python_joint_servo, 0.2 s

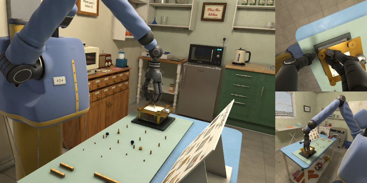R joints 148 -12 -125 107 -28 41 -129, 548 261 107, 0 -1 -100, 96 -28 0, 26, tips 0 -25 176, 15 24 178, -15 24 178. Torso joints 455. Base. Camera 1141 -782 472, -53 81 -26, 82 57 8
arm.servo_j([2.575, -0.211, -2.176, 1.874, -0.482, 0.716, -2.246])
arm.gripper.move(0.026)
arm.move_thumb(0.000, -0.025, 0.176)
arm.move_index(0.015, 0.024, 0.178)
arm.move_middle(-0.015, 0.024, 0.178)
torso.move(0.455)
base.move(0.000, 0.000, 0.000)

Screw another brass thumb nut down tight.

arm.servo_j([2.600, -0.223, -2.212, 1.882, -0.410, 0.716, -2.629])
arm.gripper.move(0.019)
arm.move_thumb(0.000, -0.021, 0.176)
arm.move_index(0.015, 0.019, 0.178)
arm.move_middle(-0.015, 0.020, 0.178)
